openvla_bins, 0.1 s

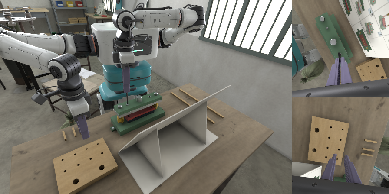R -228 131 547, -5 82 57, -59 -49 65, 25. L -81 -35 624, -4 82 57, 28 56 -78, 4. Base. Camera 539, 4 -82 -58

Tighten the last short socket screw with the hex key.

128 128 128 128 128 128 51 128 127 127 127 136 134 0 128 128 128
